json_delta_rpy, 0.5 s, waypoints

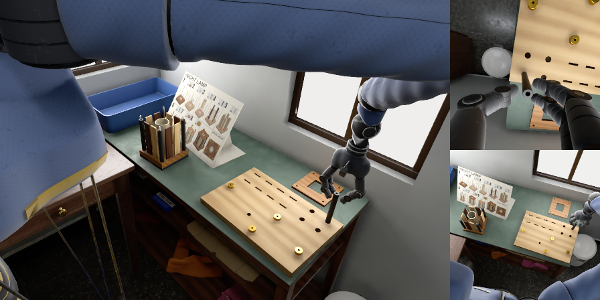R 706 -556 914, 1 6 -100, 11 99 6, 22, tips 0 -22 176, 15 23 177, -15 22 177. Camera -178 -670 1611, 70 44 -56, 56 -83 5

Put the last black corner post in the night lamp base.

{"arm": {"position": {"x": -0.1, "y": 0.0, "z": 0.0}, "grip": 0.06, "thumb": {"thumb_x": 0.0, "thumb_y": 7.6, "thumb_z": 0.0}, "index": {"index_x": 0.0, "index_y": -6.7, "index_z": 0.0}, "middle": {"middle_x": 0.0, "middle_y": -6.2, "middle_z": 0.0}}}
